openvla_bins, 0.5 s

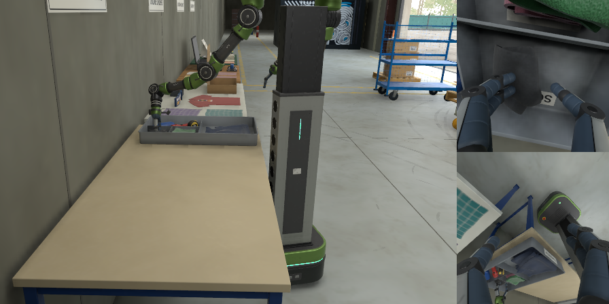R 305 -447 2834, -14 98 13, 83 19 -52, 110, tips 0 -64 145, 12 63 147, -12 63 147. L -427 -127 2470, -2 91 40, 6 40 -91, 56, tips 0 38 146, 12 -36 147, -12 -36 147. Base. Camera 1556, 2 -95 -32

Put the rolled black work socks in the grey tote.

128 128 128 128 128 128 222 128 128 128 128 128 128 128 128 128 128 124 127 128 128 128 233 128 149 128 128 106 128 128 97 125 128 128 128
